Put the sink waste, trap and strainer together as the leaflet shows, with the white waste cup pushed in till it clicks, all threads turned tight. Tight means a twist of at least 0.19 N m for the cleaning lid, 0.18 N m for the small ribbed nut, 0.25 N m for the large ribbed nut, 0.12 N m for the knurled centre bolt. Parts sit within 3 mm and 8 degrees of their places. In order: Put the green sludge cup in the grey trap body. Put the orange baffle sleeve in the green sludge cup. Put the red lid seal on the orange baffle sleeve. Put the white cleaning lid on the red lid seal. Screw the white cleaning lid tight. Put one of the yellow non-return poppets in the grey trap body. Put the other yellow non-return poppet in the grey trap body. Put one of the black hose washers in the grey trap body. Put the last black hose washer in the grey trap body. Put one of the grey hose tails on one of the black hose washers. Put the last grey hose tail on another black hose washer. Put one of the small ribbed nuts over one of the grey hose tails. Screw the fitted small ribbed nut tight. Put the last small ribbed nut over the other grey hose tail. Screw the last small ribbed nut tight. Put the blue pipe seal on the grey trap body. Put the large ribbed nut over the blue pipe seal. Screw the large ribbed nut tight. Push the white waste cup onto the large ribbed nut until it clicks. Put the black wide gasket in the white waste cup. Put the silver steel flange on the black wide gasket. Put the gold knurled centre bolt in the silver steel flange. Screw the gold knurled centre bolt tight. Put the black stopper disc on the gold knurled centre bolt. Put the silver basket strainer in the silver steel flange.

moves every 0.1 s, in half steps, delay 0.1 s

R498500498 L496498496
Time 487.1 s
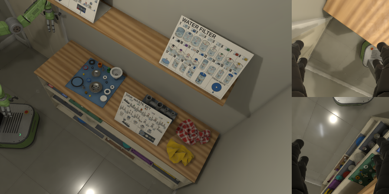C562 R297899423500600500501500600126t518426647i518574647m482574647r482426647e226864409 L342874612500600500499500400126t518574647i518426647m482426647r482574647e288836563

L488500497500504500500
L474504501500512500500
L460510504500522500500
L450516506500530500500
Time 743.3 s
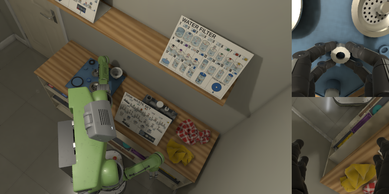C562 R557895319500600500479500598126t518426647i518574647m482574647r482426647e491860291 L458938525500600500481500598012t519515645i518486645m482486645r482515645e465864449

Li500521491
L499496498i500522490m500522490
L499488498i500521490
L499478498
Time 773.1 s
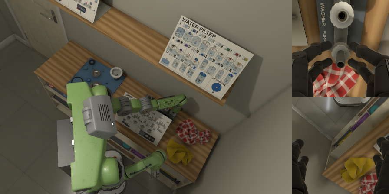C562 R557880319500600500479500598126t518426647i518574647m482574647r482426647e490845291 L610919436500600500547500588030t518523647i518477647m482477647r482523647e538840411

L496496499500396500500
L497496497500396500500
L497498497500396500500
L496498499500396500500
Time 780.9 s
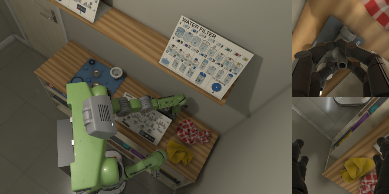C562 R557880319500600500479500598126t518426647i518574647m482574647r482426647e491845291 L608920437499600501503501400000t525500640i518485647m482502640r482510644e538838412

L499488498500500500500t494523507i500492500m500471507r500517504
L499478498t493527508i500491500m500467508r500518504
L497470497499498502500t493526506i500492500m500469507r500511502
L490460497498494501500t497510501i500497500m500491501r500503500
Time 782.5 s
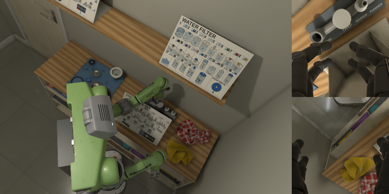C562 R557880319500600500479500598126t518426647i518574647m482574647r482426647e490845291 L563885452501600501539500408030t519523647i518477646m482477647r482523646e502846409

L402464531499480504500
L400470531499478504500
L400480531499478504500
L400498531499480502500
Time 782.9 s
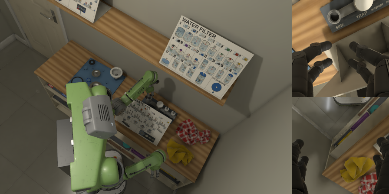C562 R557880319500600500479500598126t518426647i518574647m482574647r482426647e491845291 L542879459501600501552500415030t519523647i518477646m482477647r482523646e490843407

L403522529499480502500
L421550522499480502500e463516484
L453580514499482502500e477526485
L480590505499484502500e487536488
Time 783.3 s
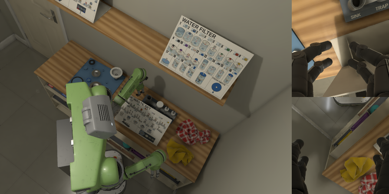C562 R557880319501600500479500598126t518426647i518574647m482574647r482426647e491845291 L527889464501600500564500423030t519523647i518477646m482477647r482523646e483846404

L494582500499486502500e492538492
L498562499502488501500
L499546498502492499500
L497528497501496498500
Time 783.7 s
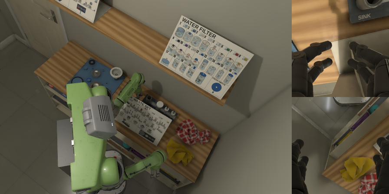C562 R557880319500600500479500598126t518426647i518574647m482574647r482426647e491846291 L526903464500600500570500429030t519523647i518477646m482477647r482523646e482853403

L497512497500498500500
hold
hold
hold
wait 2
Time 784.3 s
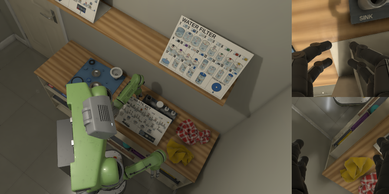C562 R557880319501600500479500598126t518426647i518574647m482574647r482426647e491846291 L526905464500600500571500429030t519523647i518477646m482477647r482523646e481854403

L501500498
hold
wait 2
B498502500
B492508500
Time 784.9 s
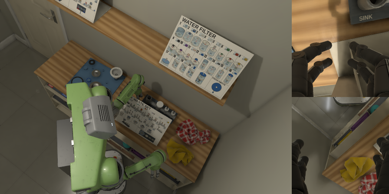C562 R557880319501600500479500598126t518426647i518574647m482574647r482426647e491846291 L527905464500600500571500429030t519523647i518477646m482477647r482523646e482854403

L496498499 B482517500
B473526500
B465534500
B459540500
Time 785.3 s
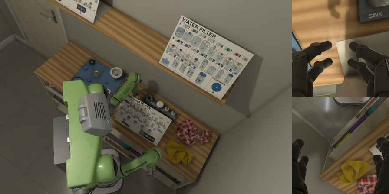C562 R545880326500600500480500598126t518426647i518574647m482574647r482426647e478846298 L515905471499600500571500429030t519523647i518477646m482477647r482523646e469854410

B455543500
B454545500
B454544500
B456542501
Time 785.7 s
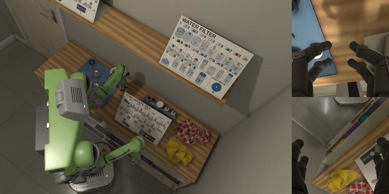C562 R521880342501600500479500598126t518426647i518574647m482574647r482426647e455846313 L491905487500600500571500429030t519523647i518477646m482477647r482523646e446854425

B461537501
B467531500
B475524500
B484516500
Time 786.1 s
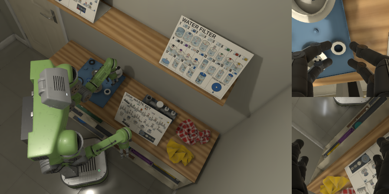C562 R505880352501600500479500598126t518426647i518574647m482574647r482426647e441846322 L474905496500600499571499429030t519523647i518477646m482477647r482523646e432854434

hold
hold
hold
hold
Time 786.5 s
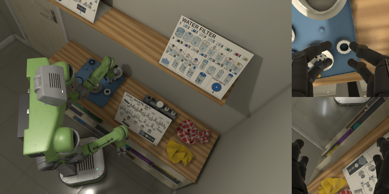C562 R503880353500600500479500598126t518426647i518574647m482574647r482426647e436846325 L472905498500600500571500429030t519523647i518477646m482477647r482523646e427854436

hold
hold
hold
hold
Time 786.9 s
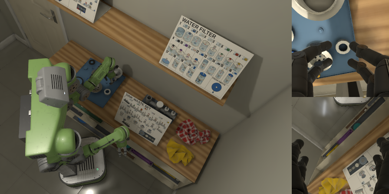C562 R502880354501600500479500598126t518426647i518574647m482574647r482426647e436846325 L472905498500600500571500429030t519523647i518477646m482477647r482523646e427854437

hold
hold
hold
R499504498 L499502498
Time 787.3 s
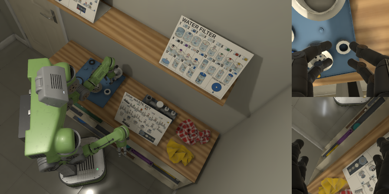C562 R503880353500600500479500598126t518426647i518574647m482574647r482426647e437846325 L472905498500600500571500429030t519523647i518477646m482477647r482523646e427854437

R496516499e500518500 L496516499e500518500
R496532499e500534500 L496534499e500534500
R498546499e500546500 L498546499e500544500
R498548499e500548500 L500546500e500546500
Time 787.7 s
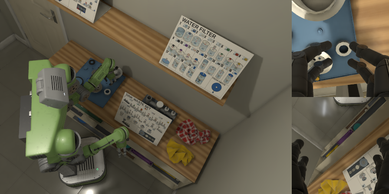C562 R503887353501600500479500598126t518426647i518574647m482574647r482426647e437852325 L472912498500600500571500429030t519523647i518477646m482477647r482523646e427860437

R499544498e500544500 L501542498e500544500
R499530498e500532500 L499528498e500536500
hold
L496500499
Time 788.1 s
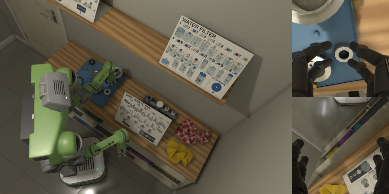C562 R503893353500600500479500598126t518426647i518574647m482574647r482426647e437859325 L472918498500600500571500429030t519523647i518477646m482477647r482523646e427867437

hold
hold
hold
L489498503500494500500t500503500i500497500m500497500r500503500
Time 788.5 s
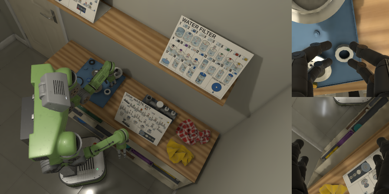C562 R503893353501600500479500598126t518426647i518574647m482574647r482426647e437859325 L472918498500600500571500429030t519523647i518477646m482477647r482523646e427867437

L473496507500488500500
L455494513500480500500
L443496518500472500500
L429500526500464500500
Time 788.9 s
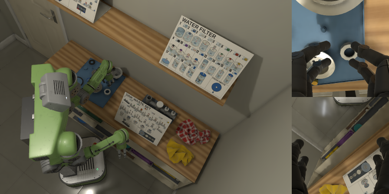C562 R503893353501600500479500598126t518426647i518574647m482574647r482426647e437859325 L464918501500600500580500440036t519526647i518474646m482474647r482525646e425867436

L415508529500458500500
L411516530502454501500
L411522530501450502500
L413524530499450502500
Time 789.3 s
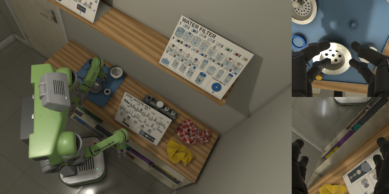C562 R503893353501600500479500598126t518426647i518574647m482574647r482426647e437859325 L446921508500600500595499470036t519526647i518474646m482474647r482526646e421870436

L413526530500450500500
L418526527502452501500
L425526525501456502500
L441530519501462502500
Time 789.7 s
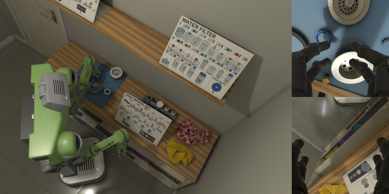C562 R503893353501600500479500598126t518426647i518574647m482574647r482426647e437859325 L428927514501600499600499505036t519526647i518474646m482474647r482526646e418872438

L459532514501468502500
L477526508501476502500
L489520503502484501500
L496512499
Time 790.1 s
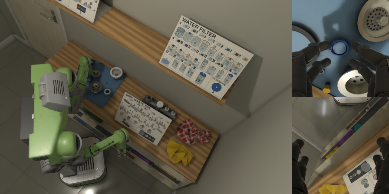C562 R503893354501600500479500598126t518426647i518574647m482574647r482426647e437859325 L422933516500600500597500524036t519526647i518474646m482474647r482526646e417875440

hold
R499500498 L499498498500500500500
hold
hold
L501508498
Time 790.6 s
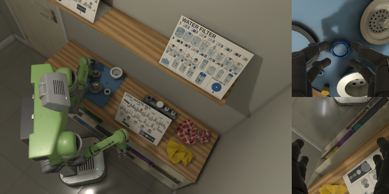C562 R503893353501600500479500598126t518426647i518574647m482574647r482426647e437859325 L422933516500600500597500525036t519526647i518474646m482474647r482526646e417875440

L501518498
L501520498
L499516498502500501500
L499512498
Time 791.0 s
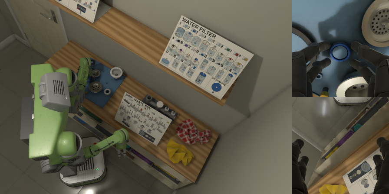C562 R503893354501600500479500598126t518426647i518574647m482574647r482426647e437859325 L422937516500600500597500525036t519526647i518474646m482474647r482526646e417876439

L499506498
hold
hold
hold
Lt500495500i500504500m500505500r500496500
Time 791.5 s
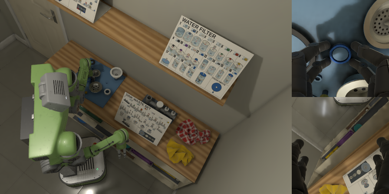C562 R503893353501600500479500598126t518426647i518574647m482574647r482426647e437859325 L422938516500600500597500525036t519526647i518474646m482474647r482526646e417877439

hold
Lt500495500i500504500m500505500r500496500
Lt500497500i500504500m500504500r500496500
Lt500497499i500504499m500504499r500497499
Lt500497499m500504499r500497499
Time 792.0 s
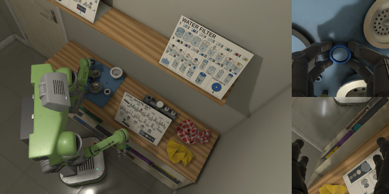C562 R503893353501600500479500598126t518426647i518574647m482574647r482426647e437859325 L422938516500600500597500525026t519520647i518478646m482479647r482521646e417877439

Lt500497499i500503499m500504499r500497499
hold
hold
L500496500
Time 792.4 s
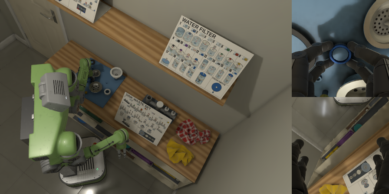C562 R503893353501600500479500598126t518426647i518574647m482574647r482426647e437859325 L422938516500600500597500525024t519519646i518479646m482481646r482520646e417877439

L500494500
L499490498
L499486498
L498482499i500502500r500498500
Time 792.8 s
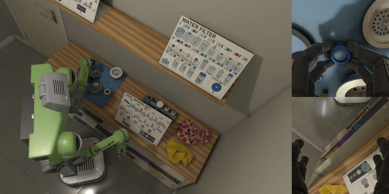C562 R503893354501600500479500598126t518426647i518574647m482574647r482426647e437859325 L422937516500600500597500525021t519518646i518481646m482482646r482519646e417876439

L498478499t500499500
L499482498
L501486498t500498500m500502500
Li500502500r500498500
